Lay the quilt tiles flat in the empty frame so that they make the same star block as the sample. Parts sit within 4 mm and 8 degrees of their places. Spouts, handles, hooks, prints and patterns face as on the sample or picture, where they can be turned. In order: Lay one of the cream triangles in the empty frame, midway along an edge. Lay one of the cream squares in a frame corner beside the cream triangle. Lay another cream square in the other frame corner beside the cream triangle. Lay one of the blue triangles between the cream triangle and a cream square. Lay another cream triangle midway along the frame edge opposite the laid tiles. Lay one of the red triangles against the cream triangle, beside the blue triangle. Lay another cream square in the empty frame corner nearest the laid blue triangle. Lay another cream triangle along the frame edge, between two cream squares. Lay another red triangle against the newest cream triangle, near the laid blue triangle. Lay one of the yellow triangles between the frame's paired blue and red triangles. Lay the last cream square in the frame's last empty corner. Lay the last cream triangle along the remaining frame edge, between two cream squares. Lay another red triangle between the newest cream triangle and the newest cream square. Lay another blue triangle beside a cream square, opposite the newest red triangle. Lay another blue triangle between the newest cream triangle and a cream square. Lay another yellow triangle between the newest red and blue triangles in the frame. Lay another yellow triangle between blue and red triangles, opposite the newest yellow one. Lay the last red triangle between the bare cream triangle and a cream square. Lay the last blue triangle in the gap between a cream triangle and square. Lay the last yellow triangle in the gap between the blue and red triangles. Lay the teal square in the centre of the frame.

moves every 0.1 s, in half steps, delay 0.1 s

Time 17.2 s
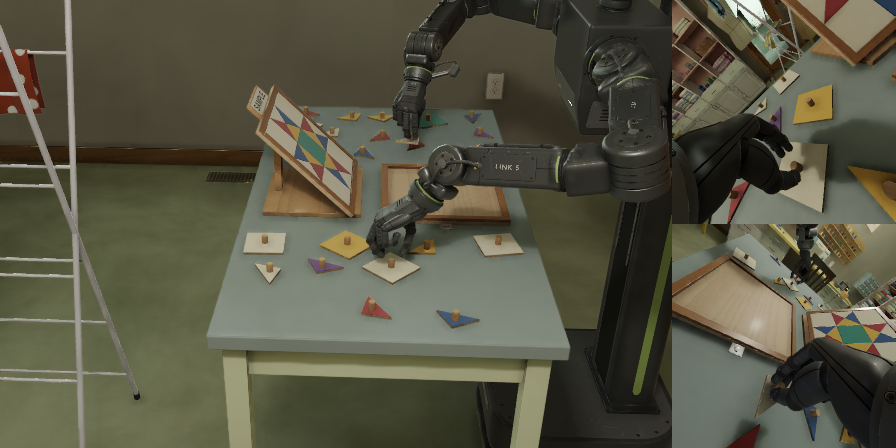C529 R544685688500600501470502405005t512528605i520545606m505548605r492534553l482534548e587624771 L525690570500600500600500495025t512479604i520443606m505442605r492466556l482467551e612631533

R464502336498418502500
R464500338498418500500
R466500348498420500500
R470502362498426500500
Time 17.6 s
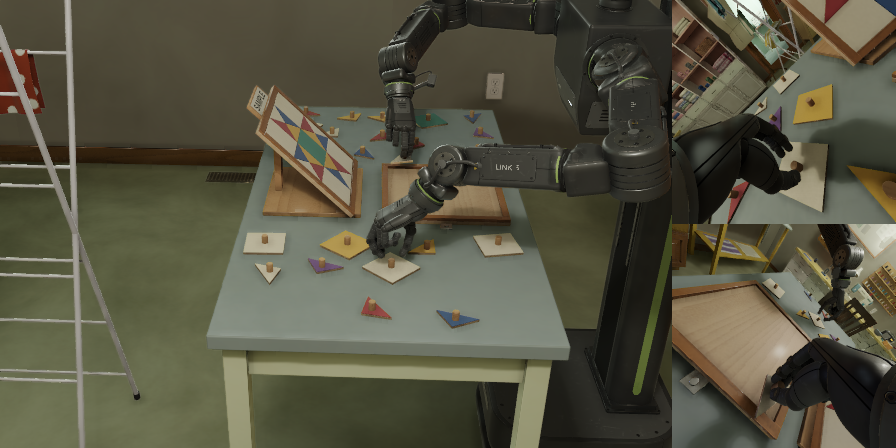C529 R538685666500600502509502400005t512528605i520545606m505548605r492534553l482534548e572627754 L525690570500600500600500495025t512479604i520443606m505442605r492466556l482467551e613631533

R479508388498438500500e452526359
R485514414498452500500
R491522444498468502500
R494528466498480502500
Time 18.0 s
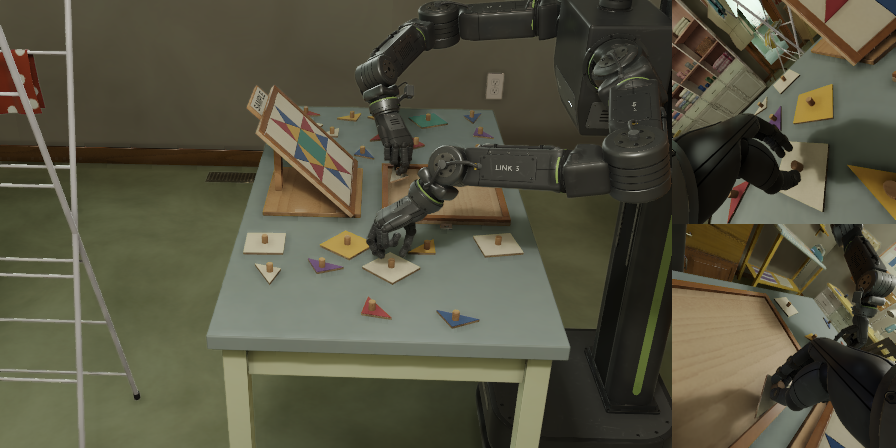C529 R534686648500600501541501409005t512528605i520545606m505548605r492534553l482534548e563632731 L525690570500600500600500495025t512479604i520443606m505442605r492466556l482467551e613631533

R498526484
hold
R500510500
hold
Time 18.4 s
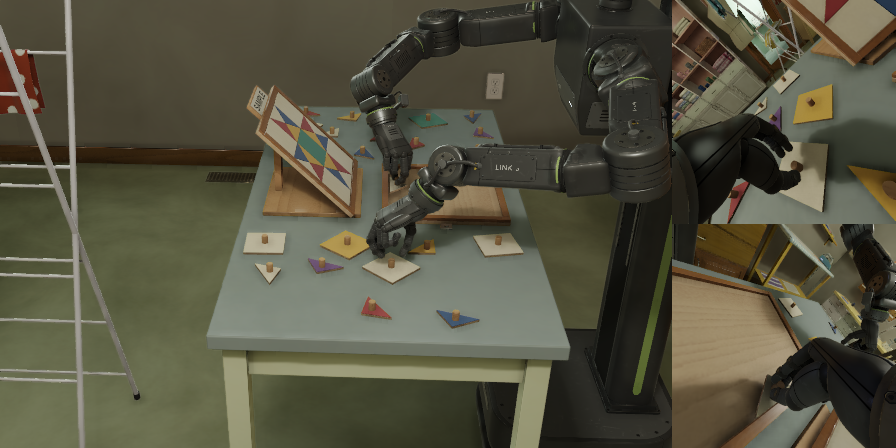C529 R533690645500600501547501412005t512528605i520545606m505548605r492534553l482534548e562635724 L525690570500600500600500495025t512479604i520443606m505442605r492466556l482467551e613631533

hold
hold
L502500502
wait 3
R504500504
hold
hold
